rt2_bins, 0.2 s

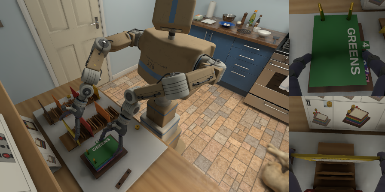R 659 -130 108, 64 0 -77, 0 -100 0, 126, tips 0 -87 137, 0 85 140. L 562 84 79, 68 -1 -74, 0 -100 2, 98, tips 0 58 146, 0 -56 146. Base. Camera 743 479 786, -55 -50 -67, -70 72 4

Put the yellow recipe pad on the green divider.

0 128 128 128 128 128 128 0 128 125 125 128 129 126 128 128 127 128 128 128 87 128 128 128 128 128 128 128 128 128
